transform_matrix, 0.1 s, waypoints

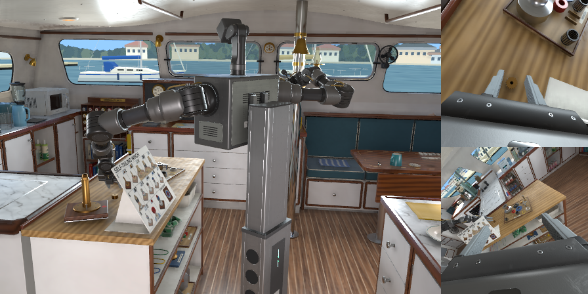R 261 -562 497, 82 43 -39, 31 -89 -33, 110. L 655 178 65, 39 -48 -79, -77 -63 0, 45. Camera -903 1335 707, 60 -77 -23, -79 -62 1
right matrix: 0.489 0.310 0.815 0.261 -0.151 -0.891 0.429 -0.562 0.859 -0.333 -0.389 0.497; gripper: 0.110
left matrix: 0.498 -0.775 0.389 0.655 -0.608 -0.632 -0.480 0.178 0.618 0.002 -0.786 0.065; gripper: 0.045

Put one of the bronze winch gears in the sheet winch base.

right matrix: 0.490 0.314 0.813 0.261 -0.148 -0.889 0.433 -0.562 0.859 -0.333 -0.389 0.497
left matrix: 0.498 -0.775 0.390 0.654 -0.608 -0.632 -0.480 0.180 0.618 0.002 -0.786 0.053
